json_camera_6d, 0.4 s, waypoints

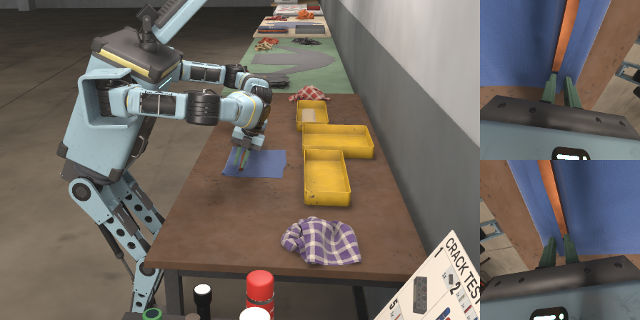R -1 10 1793, -30 87 39, 94 33 -2, 16. L 19 -61 1970, -29 88 39, -95 -31 -2, 16. Base. Camera 701, -1 -93 -37
{"right": {"position": [-0.001, 0.010, 1.793], "rotation": [0.146, -0.358, 0.922, 0.944, 0.329, -0.022], "gripper": 0.016}, "left": {"position": [0.019, -0.061, 1.970], "rotation": [-0.097, 0.375, -0.922, -0.952, -0.306, -0.024], "gripper": 0.016}, "base": [0.000, 0.000, 0.000]}

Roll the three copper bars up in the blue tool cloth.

{"right": {"position": [0.029, 0.012, 1.790], "rotation": [0.154, -0.355, 0.922, 0.966, 0.251, -0.064], "gripper": 0.016}, "left": {"position": [0.055, -0.060, 1.967], "rotation": [-0.096, 0.367, -0.925, -0.975, -0.221, 0.013], "gripper": 0.016}, "base": [0.000, 0.000, 0.000]}
